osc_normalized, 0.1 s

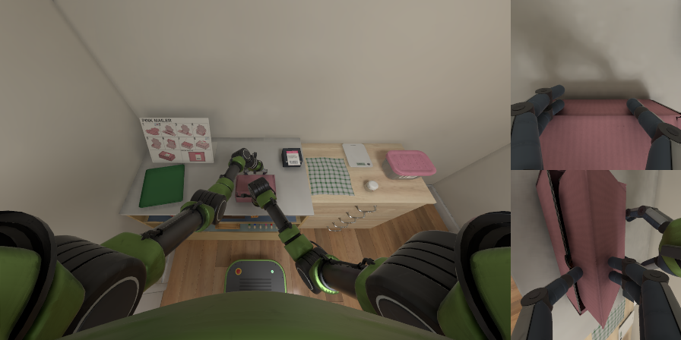R 512 -16 969, 64 -1 -77, 77 0 64, 36, tips 0 -27 145, 12 25 147, -12 26 147. L 654 1 927, 21 0 -98, -9 -100 -2, 90, tips 0 54 145, 12 -52 147, -12 -53 147. Base. Head 0 57. Camera 104 0 1824, 54 0 -84, 0 -100 0

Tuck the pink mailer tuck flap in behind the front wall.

[0.000, 0.000, 0.000, 0.000, 0.000, 0.000, 0.45, 0.000, 0.000, 0.000, 0.000, 0.000, 0.000, 0.000, 0.001, -0.006, 0.000, 0.000, 0.000, 0.000, 0.000, 0.000, -0.45, 0.000, 0.000, 0.000, 0.000, 0.000, 0.000, 0.000, 0.000, 0.000, 0.000, 0.000, 0.000, 0.000, 0.000]
